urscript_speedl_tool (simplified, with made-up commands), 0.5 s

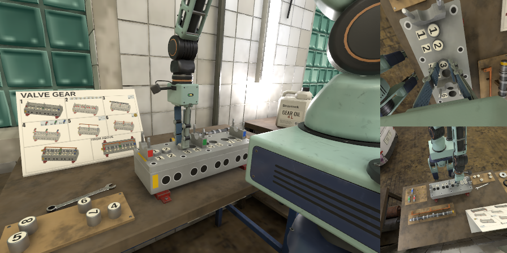R -22 211 593, 0 100 0, -53 0 85, 29. Base. Camera 1159, 1 27 96, 100 -2 0

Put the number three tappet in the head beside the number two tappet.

speedl(in_tool([0.000, 0.000, 0.011, 0.00, 0.00, 0.00]), a=5)
rq_move(216)
set_base([0.000, 0.000, 0.000])
